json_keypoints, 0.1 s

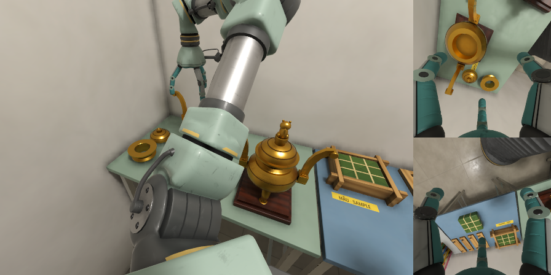R 451 -32 287, 0 0 -100, 0 100 0, 142, tips 0 -82 147, 71 41 147, -71 41 147. L 171 675 281, 1 -1 -100, 21 -98 1, 137, tips 0 76 147, 66 -38 147, -66 -38 146. Base. Head 74 37. Camera 49 86 519, 22 77 -60, 96 -28 0
{"right": {"points": [451.8, -32.3, 407.4, 451.2, -113.4, 287.5, 451.7, 48.7, 287.4], "thumb": [0.0, -81.8, 146.7], "index": [70.7, 40.8, 146.7], "middle": [-70.7, 40.8, 146.7]}, "left": {"points": [170.2, 675.4, 401.4, 187.1, 598.2, 281.9, 154.8, 751.3, 280.9], "thumb": [0.0, 76.2, 146.6], "index": [65.8, -38.3, 146.8], "middle": [-66.3, -38.1, 146.5]}, "base": [0.0, 0.0, 0.000], "head": [1.284, 0.642]}

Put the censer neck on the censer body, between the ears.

{"right": {"points": [451.8, -32.5, 407.4, 451.4, -113.6, 287.4, 451.8, 48.5, 287.3]}, "left": {"points": [91.8, 682.9, 383.7, 127.2, 611.7, 264.2, 57.9, 753.1, 263.2], "thumb": [0.0, 76.1, 146.5], "index": [65.8, -38.5, 146.6], "middle": [-65.9, -37.8, 146.2]}, "base": [-0.1, 0.0, 0.000]}
